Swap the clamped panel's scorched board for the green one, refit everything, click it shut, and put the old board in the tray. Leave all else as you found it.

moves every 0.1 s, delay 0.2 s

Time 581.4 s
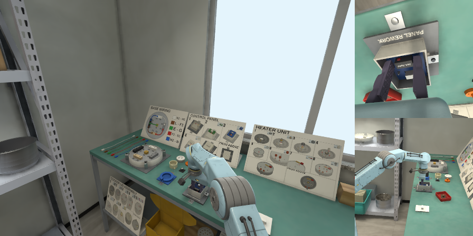C518 R521644415500600500418500557034e536581335

R538490474
R547496468
R550501465
R552506464
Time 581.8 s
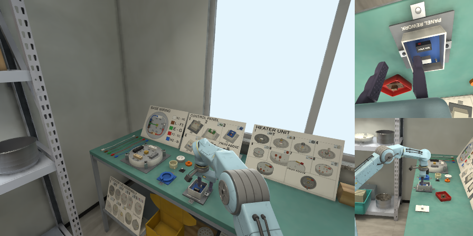C518 R533637406499600500418499557046e544566326

R551508464e529476477
R551509464e529480478
R552509463499500499500
R551509464
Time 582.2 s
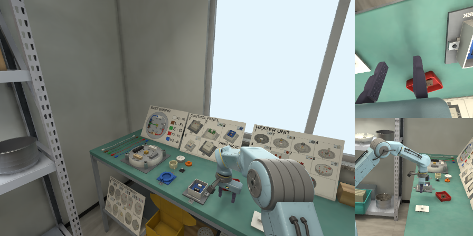C518 R555640391499600501418499557046e557554316

R547508467
R537506474
R524503483
R512502492
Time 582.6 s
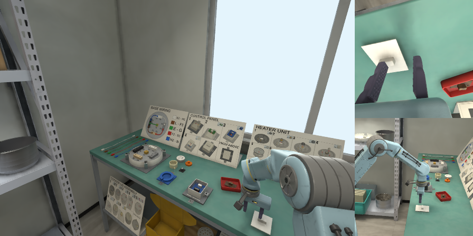C518 R577644376500600500418500557046e566548308

hold
R500500500
hold
R501501502
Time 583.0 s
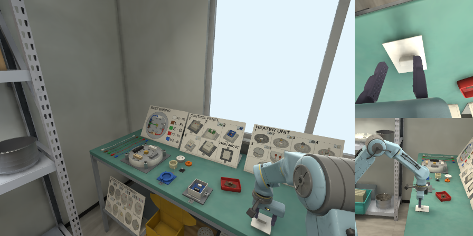C518 R581645372500600500418500557046e568548307

R504504507
R507508511500500501500
R506513509
R503514504
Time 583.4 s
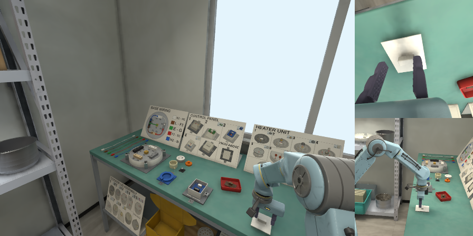C518 R582646374500600500418500557046e569550309

R501509500
R502504499
hold
hold
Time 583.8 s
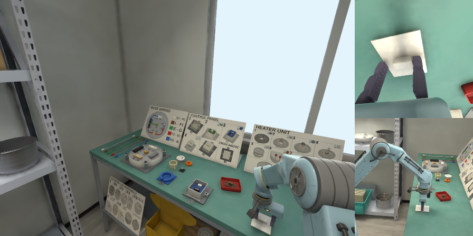C518 R584650376499600500418500557046e570552311

R500500500500500500460
R500500500500500500460
R500500500500500500460
R500500500500500500464
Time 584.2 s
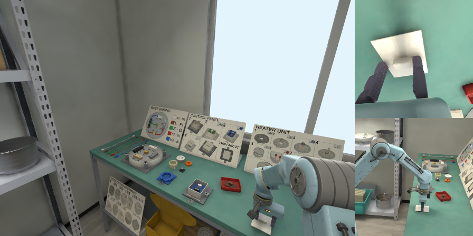C518 R584651376499600500418500557042e570552311

hold
hold
R500498500
R500493500
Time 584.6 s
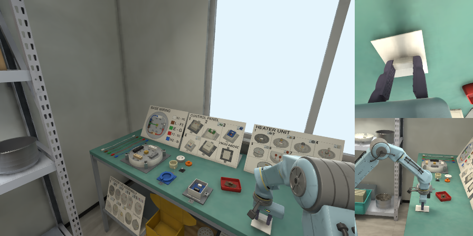C518 R584651376499600500418499557031e570552311

R496489502
R483488512
R468489523
R458489529
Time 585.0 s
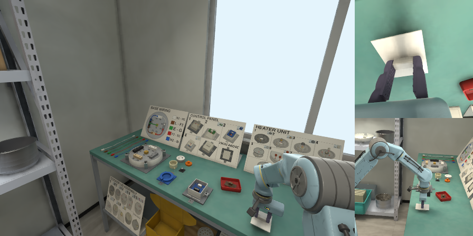C518 R579646379499600500418499557031e568552311

R456489530
R456489531
R456490532
R455491531
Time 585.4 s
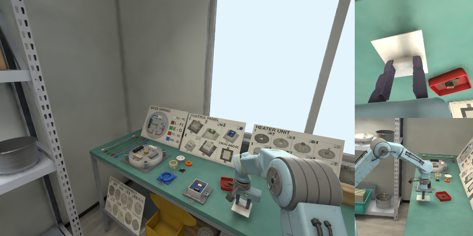C518 R562642391499600500418500557031e559556318

R454491532
R455490531
R455491531
R459495529
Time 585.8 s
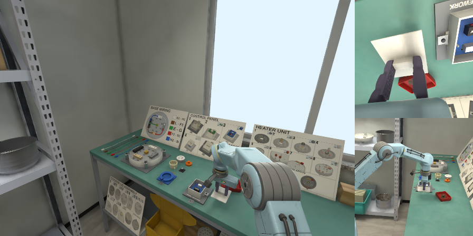C518 R543637405499600499418500557031e548566327

R464500527
R471503521
R478505515
R489503508
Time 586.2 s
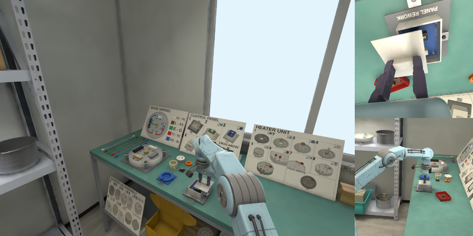C518 R527636416499600499418500557031e539582336

R496501504
hold
hold
R501505500503500500500
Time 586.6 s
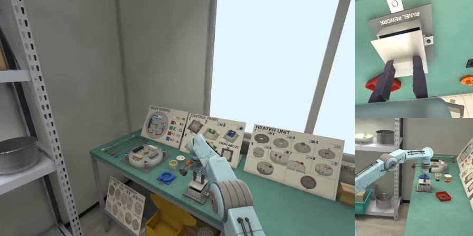C518 R523637419499600500418500557031e537587338

R501509500505500500500
R500509500
R500506500
R500504499501500500500
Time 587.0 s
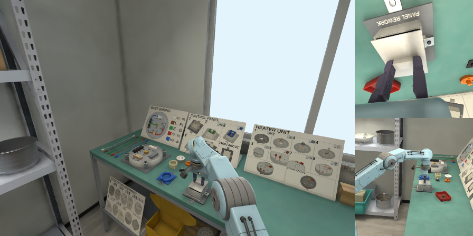C518 R524640419499600504418497557031e537583337

R500502497500500500500
R501502498497500500500
R501502499495500499500
R501502500
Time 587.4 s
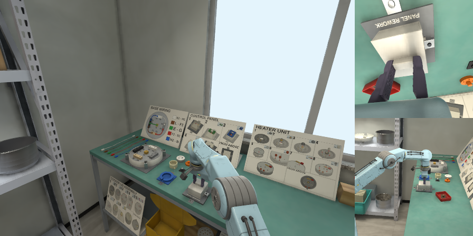C518 R523641418499600503418497557031e537583336

R501502501
R501504501
R500506501
R500508500500500500500
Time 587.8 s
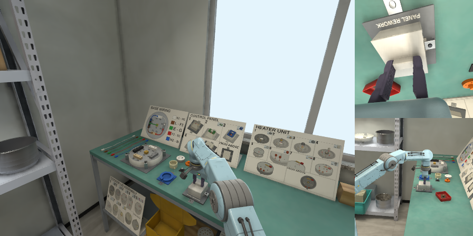C518 R523641419500600500418500557031e537587338

R500509500
R501509499
hold
hold
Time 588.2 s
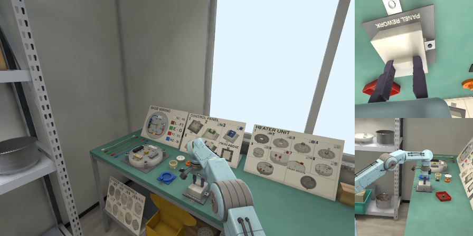C518 R523642419500600501418499557031e537586338

R500506499
R500504499
R500501499
R500499499
R500498499
hold
hold
R500499499
R500500499499500500519
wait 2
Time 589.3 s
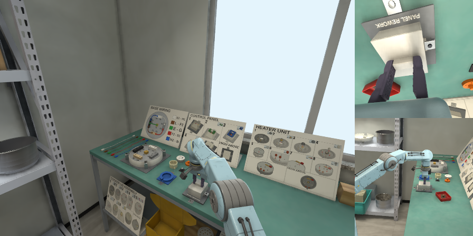C518 R523641418500600501418499557031e536586338

hold
hold
R500500500
R499498501500500500522
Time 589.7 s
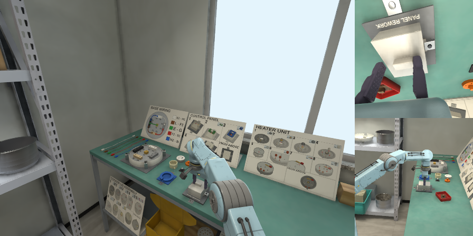C518 R523641418500600500418500557050e536587338

R499490501
R498481499
R493467492
R487458485
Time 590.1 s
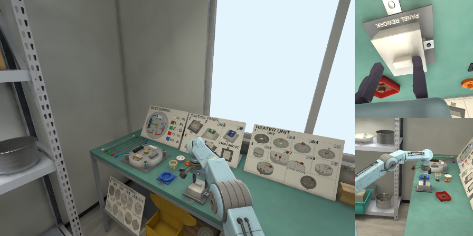C518 R523638419500600500418500557065e536587338

R487461484
R490472488
R494486494
hold
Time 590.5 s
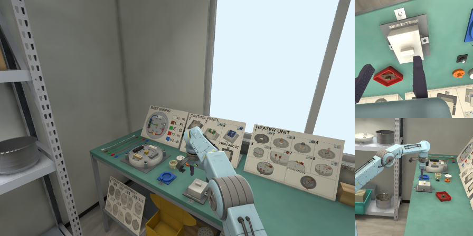C518 R518623413500600501418500557072e533578333

R501500500
hold
hold
hold
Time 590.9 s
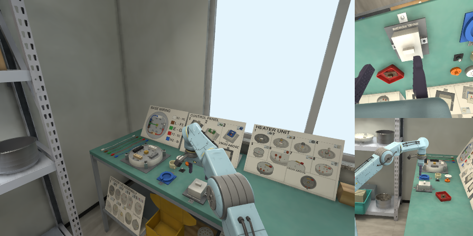C518 R517620412500600500418500557072e533577332

hold
hold
hold
hold
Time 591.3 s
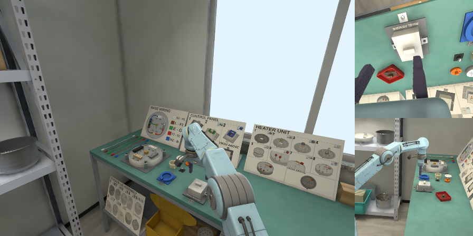C518 R517620412500600500418500557072e533577332

hold
hold
hold
hold
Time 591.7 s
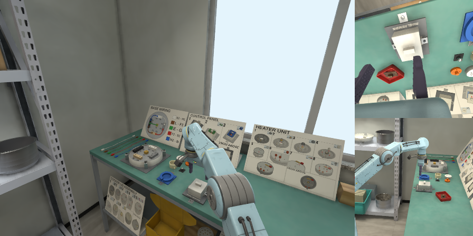C518 R517620412500600500418500557072e533577332

done
